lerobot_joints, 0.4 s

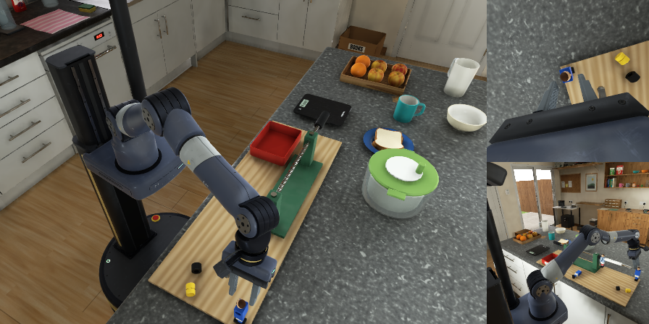R joints 16 61 35 -14 77 69, 682 -231 132, 4 -26 -96, -99 -13 -1, 41. Torso joints 580. Base. Camera 894 -537 899, -42 60 -69, 82 58 1
{"j1.pos": 15.8, "j2.pos": 61.2, "j3.pos": 35.4, "j4.pos": -14.3, "j5.pos": 77.2, "j6.pos": 69.4, "grip.pos": 37, "t1.pos": 580.3, "forward.pos": 0.0, "left.pos": 0.0, "turn_left.pos": 0.0}

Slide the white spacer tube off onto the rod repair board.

{"j1.pos": 10.3, "j2.pos": 46.0, "j3.pos": 53.5, "j4.pos": -14.5, "j5.pos": 70.7, "j6.pos": 76.8, "grip.pos": 37, "t1.pos": 580.3, "forward.pos": 0.1, "left.pos": 0.0, "turn_left.pos": 0.0}
